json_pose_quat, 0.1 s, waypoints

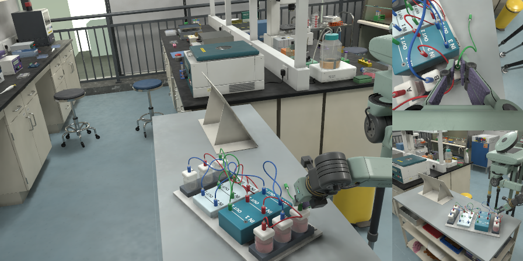R 643 260 126, 1 -64 -77, -100 0 -1, 11. Base. Camera 1002 1070 750, -9 -91 -41, -99 14 -8
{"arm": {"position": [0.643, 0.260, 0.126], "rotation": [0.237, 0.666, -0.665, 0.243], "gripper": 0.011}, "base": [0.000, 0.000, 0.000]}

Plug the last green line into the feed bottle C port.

{"arm": {"position": [0.645, 0.260, 0.126], "rotation": [0.235, 0.668, -0.664, 0.238], "gripper": 0.024}}
